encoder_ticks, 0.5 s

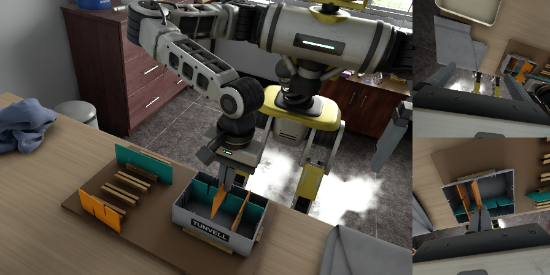R joints 96 29 -101 98 -86 82 -109, 444 -93 870, 0 0 -100, -5 -100 0, 2. L joints 125 27 -112 70 -60 97 -141, 510 176 1080, 0 0 -100, 0 -100 0, 110. Torso joints 339. Base. Camera 858 -4 1311, -75 -26 -61, -39 92 9
3145,2381,902,3164,1074,2976,808,2,3474,2358,776,2849,1371,3150,444,110,339,0,0,2048

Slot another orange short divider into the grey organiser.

3105,2375,881,3156,1035,2939,810,0,3474,2357,776,2847,1371,3150,443,110,339,0,0,2048
